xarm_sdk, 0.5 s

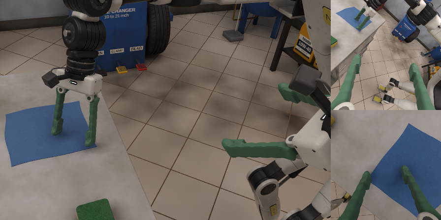R 817 -139 907, 23 25 -94, 73 -68 -1, 79. L 558 181 1153, 3 -83 -55, -87 -30 40, 124. Camera 879 486 1487, -34 -70 -63, -92 38 8
right.set_servo_cartesian([816.8, -139.0, 906.6, -179.6, -19.7, 46.8])
right.set_gripper_position(541)
left.set_servo_cartesian([557.6, 181.2, 1153.3, 144.3, -47.1, -43.3])
left.set_gripper_position(850)

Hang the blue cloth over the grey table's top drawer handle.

right.set_servo_cartesian([821.3, -134.7, 886.7, -180.0, -20.3, 46.9])
right.set_gripper_position(535)
left.set_servo_cartesian([557.5, 181.1, 1153.9, 144.3, -47.2, -43.3])
